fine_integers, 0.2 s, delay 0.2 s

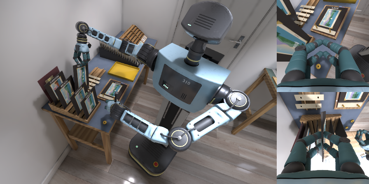R 282 -591 1078, 35 21 -91, -40 92 6, 0, tips 19 -7 129, 19 6 130, -19 6 130, -19 -7 131. L 292 -294 939, -36 -66 -66, -75 63 -23, 0, tips 19 6 130, 19 -8 130, -19 -6 130, -19 7 130. Base. Camera 638 140 1667, -56 -39 -73, -66 74 11
28198,-59067,107844,-5447,26890,1933,0,1857,-688,12947,1857,618,13014,-1857,625,12984,-1857,-683,13067,29159,-29413,93904,9003,-22194,6955,0,1857,564,13018,1857,-753,13019,-1857,-603,12998,-1857,710,12999,0,0,0

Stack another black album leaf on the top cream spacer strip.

14377,-62378,106201,-2822,23363,4014,0,1857,1976,11079,1857,-3218,9655,-1857,-3163,9785,-1857,3351,9533,29201,-29336,93914,9010,-22186,6963,0,1857,415,12965,1857,-365,12915,-1857,-234,12880,-1857,334,12892,-2,16,3
